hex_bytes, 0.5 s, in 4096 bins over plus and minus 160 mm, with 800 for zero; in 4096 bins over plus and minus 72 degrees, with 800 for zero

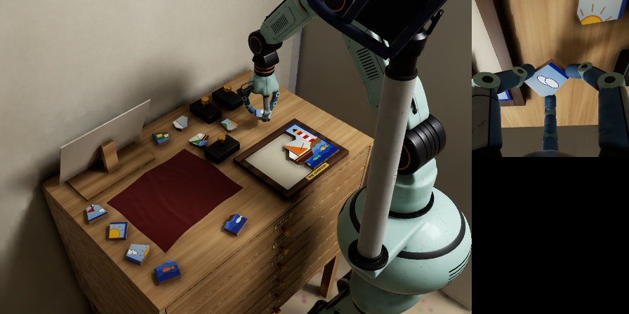R 86 969 1241, 0 100 0, -19 0 98, 48, tips 0 -32 146, 27 15 146, -29 17 147. Base. Camera 1027, 0 69 73, 100 0 0

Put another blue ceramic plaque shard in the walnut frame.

57743E8637FC7F9C8AC3C8008008007FB813810800800800800800800
